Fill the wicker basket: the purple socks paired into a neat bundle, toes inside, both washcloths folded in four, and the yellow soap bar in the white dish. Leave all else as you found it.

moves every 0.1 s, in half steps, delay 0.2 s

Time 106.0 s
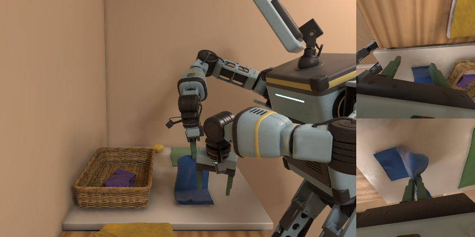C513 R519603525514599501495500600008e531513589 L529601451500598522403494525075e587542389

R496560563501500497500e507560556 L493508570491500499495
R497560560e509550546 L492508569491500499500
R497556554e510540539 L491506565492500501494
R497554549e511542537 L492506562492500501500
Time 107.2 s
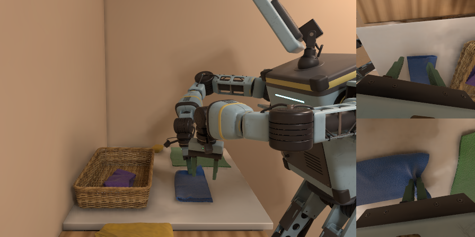C513 R517630552517599501495500600008e535536611 L525604482500600508403498525060e566541413

L503494455497490499500
R500500500 L503488436495484498500
R500494500 L506488432495482498500
R501472497 L507490425496482500500
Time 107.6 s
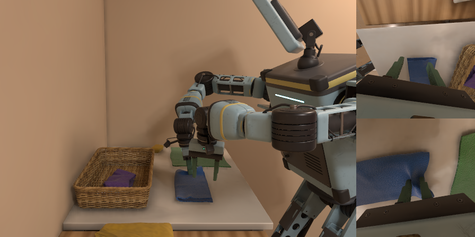C513 R517630552517599501495500600029e535537611 L525604477500600507402498522060e568541410

R501440491500500504500 L507490414496482500500
R500432474499500513500 L506490417495484498500
R502452449499500524500 L506492432497488497500
R501470432498500531500 L504496444497490499500
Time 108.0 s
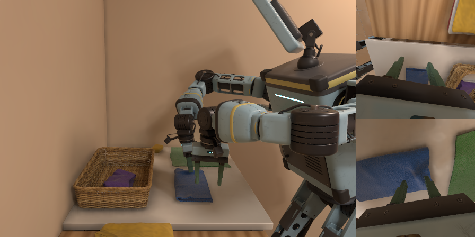C513 R517624551516599501495500600046e535533613 L527601460500600504400500508060e575539400

R498478425497500534500e482472447 L502498449496490500500e525490476
R500478424498500536500 L502496449496492500500e524488479
R503476425498500536500 L502496449498492501500
R503484442497500528500 L503500462497494499500
